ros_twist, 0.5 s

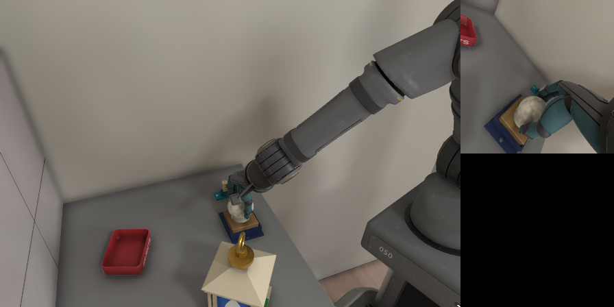R 341 -305 62, 0 0 -100, -17 -99 0, 50, tips 13 8 104, 17 70 105, 3 70 105. Base. Camera 672 115 580, -48 -66 -58, -81 59 -1

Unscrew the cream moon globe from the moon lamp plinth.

twist: {linear: {x: -0.002, y: 0.005, z: 0.001}, angular: {x: 0.00, y: 0.01, z: 1.70}}
gripper: {position: 0.035}
thumb: {thumb_x: 0.001, thumb_y: -0.004, thumb_z: 0.002}
index: {index_x: 0.002, index_y: 0.004, index_z: 0.002}
middle: {middle_x: -0.001, middle_y: 0.002, middle_z: 0.000}
cmd_vel: {linear: {x: 0.000, y: 0.000}, angular: {z: 0.000}}
